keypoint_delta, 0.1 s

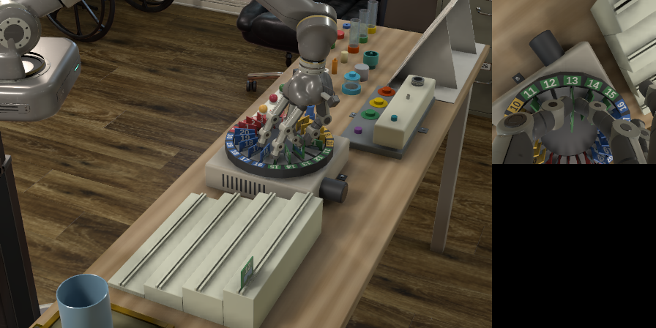R 133 943 1589, -7 100 -4, -88 -8 -47, 0, tips 0 -12 175, 30 95 176, 0 8 178, -30 95 176. Base. Camera 1104, 0 54 84, 100 0 0

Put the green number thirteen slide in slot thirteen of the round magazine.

R498503501t500510496i500500500m500482491r500500500 B500500500
